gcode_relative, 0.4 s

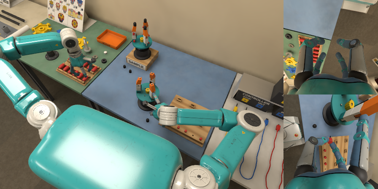R 349 -51 155, 48 32 -82, 65 -75 9, 7, tips 0 -15 123, 83 0 119, 0 5 124, -79 0 120. L 368 388 224, 0 0 -100, -60 -80 0, 44, tips 0 29 123, 29 0 123, 0 -29 123, -29 0 123. Base. Camera -81 -173 932, 51 25 -82, 41 -91 -2

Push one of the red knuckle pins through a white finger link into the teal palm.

T1 G91 G1 X18.7 Y78.5 Z-10.8 A20.0 B-19.6 C-12.1 S0.0
T1 M100 (index) -2.9 0.0 1.5
T1 M100 (ring) 1.3 0.0 0.3
T2 G91 G1 X0.0 Y0.0 Z0.0 A0.0 B0.0 C0.0 S44.5
